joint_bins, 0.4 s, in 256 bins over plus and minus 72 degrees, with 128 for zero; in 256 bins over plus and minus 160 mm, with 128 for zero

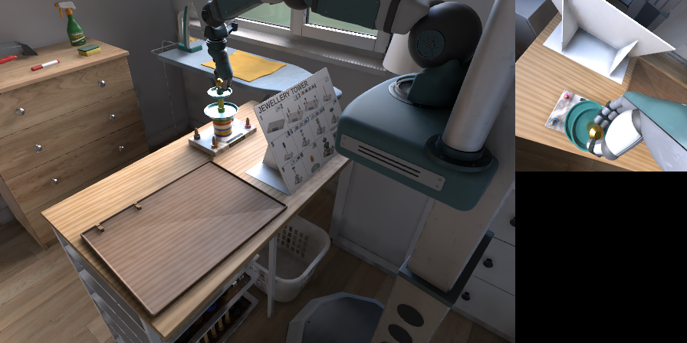R joints 2 76 38 66 -168, 766 -46 1058, 59 -14 -80, -78 19 -60, 28, tips 15 26 124, 24 70 125, 6 69 125. Torso joints 876. Base. Camera -139 668 1534, 56 -56 -61, -71 -71 0

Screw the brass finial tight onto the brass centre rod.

128 128 128 128 128 26 128 133 127 128 125 128 128 123 127 128 128 128 128
